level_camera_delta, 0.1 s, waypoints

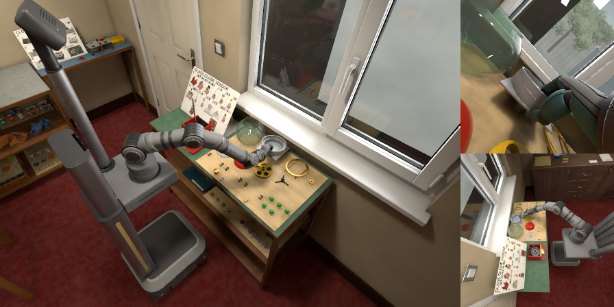R 205 1045 968, 32 86 40, 55 -51 66, 14, tips 12 23 104, 17 49 105, 4 51 106. Base. Camera 1920, 0 74 68, 100 0 0

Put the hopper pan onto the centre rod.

R487460488504500497486t503520493i500486494m500491496 B500501500
